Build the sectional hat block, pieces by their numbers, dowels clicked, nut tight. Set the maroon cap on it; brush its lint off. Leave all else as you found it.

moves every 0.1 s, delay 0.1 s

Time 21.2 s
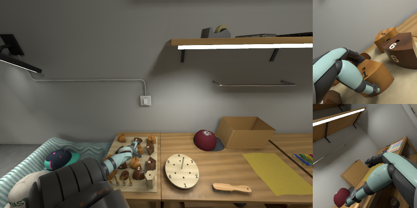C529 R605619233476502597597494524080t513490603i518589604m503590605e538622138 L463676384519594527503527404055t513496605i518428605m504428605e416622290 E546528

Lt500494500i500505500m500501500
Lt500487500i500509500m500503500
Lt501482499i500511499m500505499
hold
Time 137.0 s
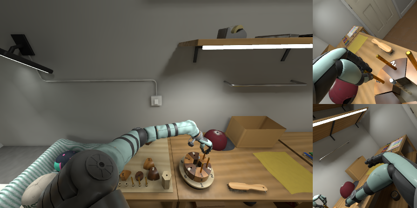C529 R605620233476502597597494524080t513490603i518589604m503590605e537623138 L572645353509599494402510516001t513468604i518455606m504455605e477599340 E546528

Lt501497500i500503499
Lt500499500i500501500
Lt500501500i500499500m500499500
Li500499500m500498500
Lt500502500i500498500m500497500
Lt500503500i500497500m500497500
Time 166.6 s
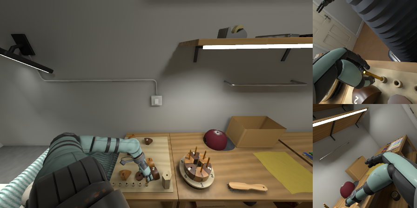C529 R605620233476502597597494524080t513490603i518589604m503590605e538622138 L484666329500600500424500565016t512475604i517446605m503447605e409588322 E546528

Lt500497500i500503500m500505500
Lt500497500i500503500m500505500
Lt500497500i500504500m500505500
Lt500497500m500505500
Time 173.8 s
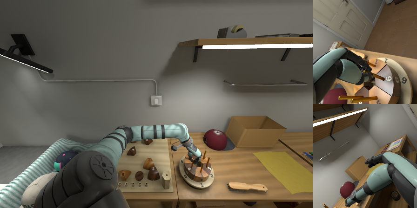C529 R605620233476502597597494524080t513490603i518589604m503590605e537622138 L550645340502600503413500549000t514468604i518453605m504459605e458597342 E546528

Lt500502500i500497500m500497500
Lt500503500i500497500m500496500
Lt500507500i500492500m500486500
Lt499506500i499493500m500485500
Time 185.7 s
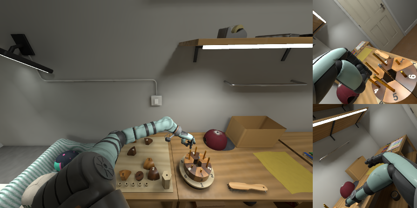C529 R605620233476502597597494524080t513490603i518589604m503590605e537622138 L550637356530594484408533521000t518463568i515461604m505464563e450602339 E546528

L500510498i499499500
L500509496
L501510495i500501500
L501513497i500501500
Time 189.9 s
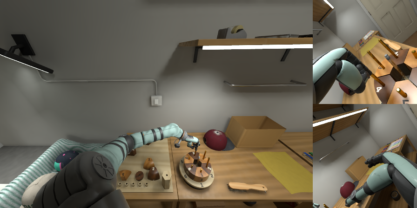C529 R605620233476502597597494524080t513490603i518589604m503590605e537623138 L561649361532594489406533502000t518463568i515462604m505464563e461607337 E546528

L500514500i500498501
L500513500i500499500
L499514500i499498501
L499517501i499497501
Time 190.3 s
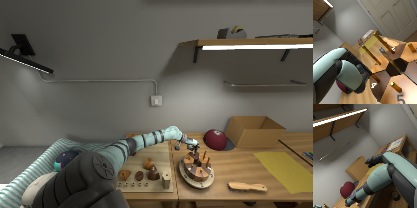C529 R605620233476502597597494524080t513490603i518589604m503590605e537623139 L562653361533594489406533502000t518463568i515462604m505464563e462609335 E546528

L499517501
Li499497501
hold
hold
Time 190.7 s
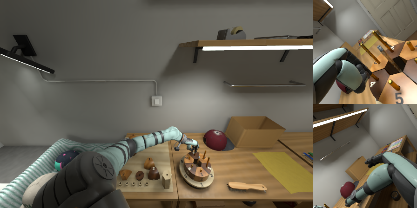C529 R605620233476502597597493524080t513490603i518589604m503590605e538623140 L562655362533594490406534502000t518463568i515461604m505464563e464610336 E546528

L500517501i500499501
L500514501500500501500
L499515500
L500517500i499497501
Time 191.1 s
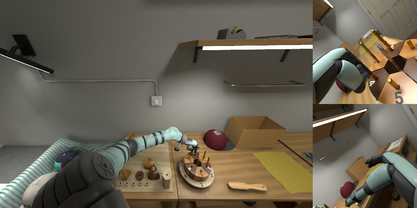C529 R605620233476502597597494524080t513490603i518589604m503590605e538623139 L562655362534594490406534502000t518463568i515461604m505464563e464611335 E546528

hold
Li499496501
Li499496501
hold
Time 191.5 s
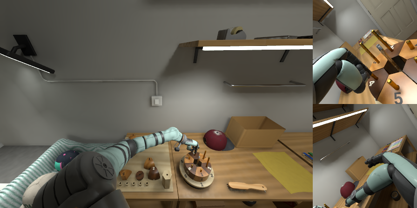C529 R606620233476502597597493524080t513490603i518589604m503590605e538623140 L562655363534594490406534502000t518463568i515461604m505464563e465611335 E546528

L500513501i499495501
L502496499500500501500
L506476496500500500500
L515458491i499496501
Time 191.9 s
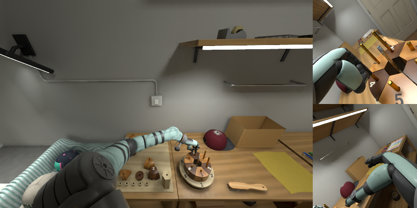C529 R605620233476502597597494524080t513490603i518589604m503590605e537622139 L562653361533594490406533502000t518463568i514460604m505464563e463610335 E546528

L520454486i500499500
L521466484500500501500
L518480485
L510490492i500499500
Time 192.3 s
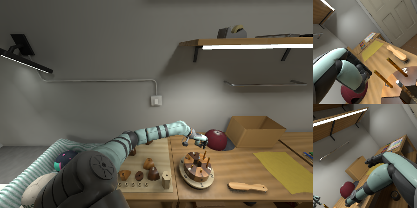C529 R605620233476502597597494524080t513490603i518589604m503590605e537622138 L571637355532594490405533502000t518463568i515461604m505464563e465603339 E546528

L503496498i500499500
L500499500i500499500
Li500499500
L499500499i500499500
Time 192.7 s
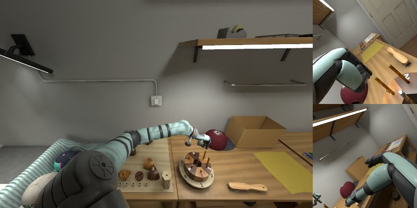C529 R605620233476502597597494525080t513490603i518589604m503590605e537622138 L573636354532594490406533502000t518463568i515462604m505464563e467602340 E546528

L499503499i500499500
L499507500i500499500
L499509500
L499509500i500499500
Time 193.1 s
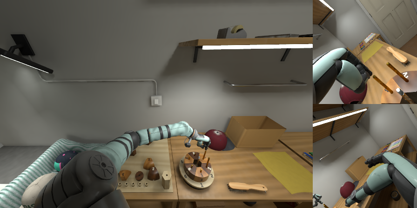C529 R605620233476502597597494524080t513490603i518589604m503590605e537622138 L573639354533594490406533502000t518464568i515463603m505464563e467603339 E546528

L499509500
L500509500
L500512500
L500515500
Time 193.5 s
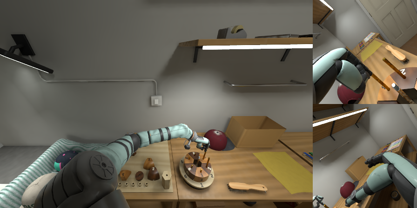C529 R605620233476502597597494524080t513490603i518589604m503590605e537622138 L573643354533594490406533502000t518464568i515463603m505464563e468605338 E546528

L500517500i499498501
L499519500
L499517500i499497501
L499514500i499496501
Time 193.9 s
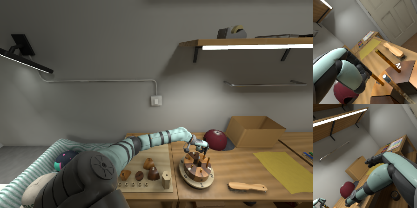C529 R605620233476502597597494524080t513490603i518589604m503590605e537622138 L573650354533594490406533502000t518463568i515461604m505464563e469608336 E546528

L499512500i499496501
L500511500
L500513501i499495501
L500516501
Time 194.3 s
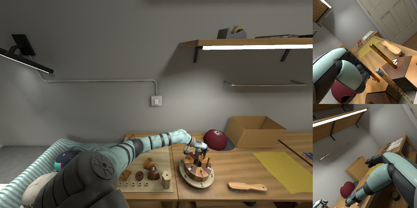C529 R605620233476502597597494524080t513490603i518589604m503590605e537623139 L573653355533594490406534502000t518463568i515460604m505464563e471610335 E546528

L500518501i499495501
L500520502i499495501
L500520502
hold
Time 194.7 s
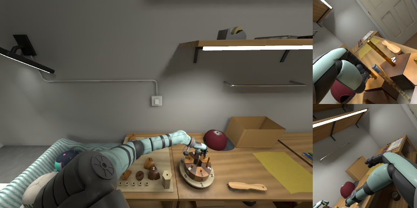C529 R605620233476502597597493524080t513490603i518589604m503590605e538623140 L574655356535593490406535502000t518463568i514457605m505464563e472611334 E546528

Li499500500
hold
L500513500i500502499
L500498498500498501500
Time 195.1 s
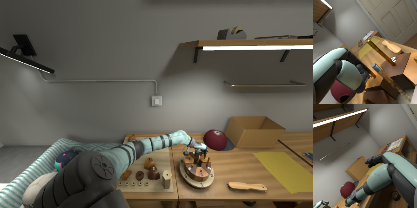C529 R606620233476502597597493524080t513490603i518589604m503590605e538623140 L574655356535593490406535502000t518463568i513454606m505464563e473612334 E546528

L499480495500493501500i500504499
L500463488499485501500i500503499e481497503
L499457480499477501500i500501500e486511490
L498465477500472501500e497525477
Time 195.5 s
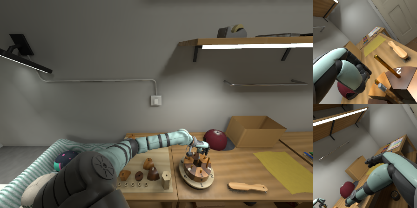C529 R605620232476502597597494525080t513490603i518589604m503590605e536622137 L572645350534594495407533486000t518463568i514460605m505464563e465610333 E546528

L498478479500471500500i500499500
L499489485500476500500
L500495491500484501500
L501499496500492501500i500501500
